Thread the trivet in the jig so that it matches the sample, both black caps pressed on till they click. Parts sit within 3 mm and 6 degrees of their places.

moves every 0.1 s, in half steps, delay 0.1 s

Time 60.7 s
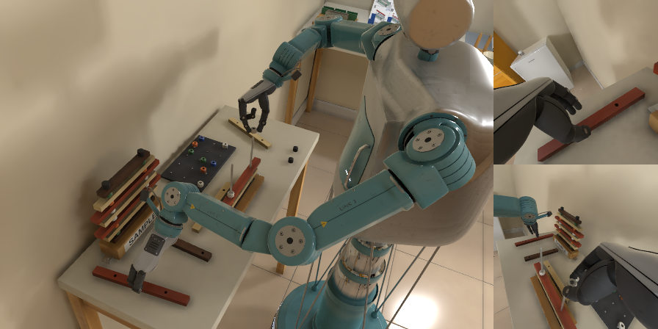C539 R516666489507587451401499484007t515530624i516560626m507544569e576628580 L452708393477597507530500595033t515477624i521429626m504429625e535654379

R501502496t501506499i501493498
Rt500504499i500496499m500500498
hold
Rm500500501
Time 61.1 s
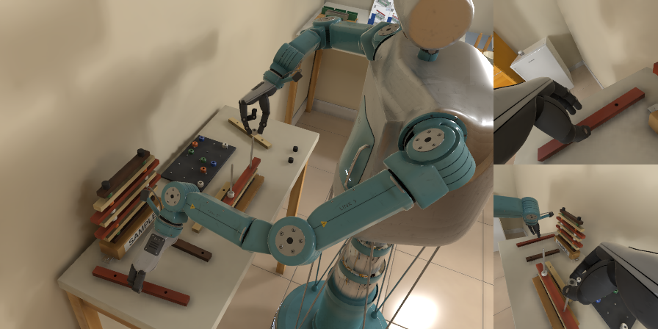C539 R517666488507587451401499484007t516530624i516560625m507544566e575629579 L452708393477597507530500595033t515477624i521429626m504429625e535654379

R500502500500498500500t500504499
R498506499500498498500
R496512499m500500501
R496514499
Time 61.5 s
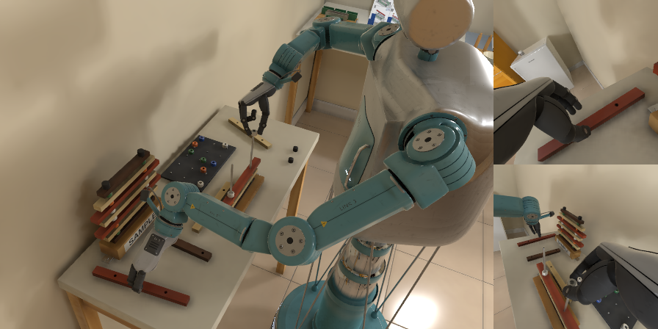C539 R516667488509587451401500483007t516530624i516560626m507544567e575629579 L452708393477597507530500595033t515477624i521429626m504429625e535654379

R498518500
R500522500
R500536500
R500554500
